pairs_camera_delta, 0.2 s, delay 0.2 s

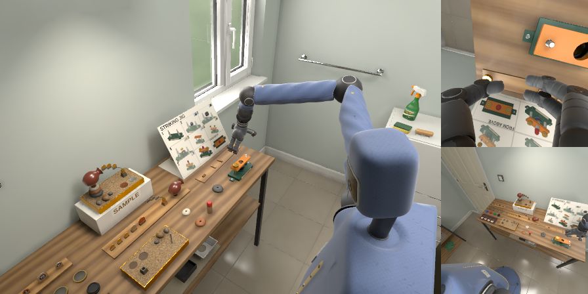R 89 0 1584, -12 67 74, -45 63 -64, 36, tips 0 -30 158, 15 29 160, -15 28 160. Base. Camera 995, 0 -82 -58

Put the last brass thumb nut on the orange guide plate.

position x=+1 y=-16 z=+72 rotation rx=-5.9 ry=-18.0 rz=-24.0 grip=+1 thumb thumb_x=+0 thumb_y=+0 thumb_z=+0 index index_x=+0 index_y=+0 index_z=+0 middle middle_x=+0 middle_y=+0 middle_z=+0 | base forward=+0 left=+0 turn_left=+0.0
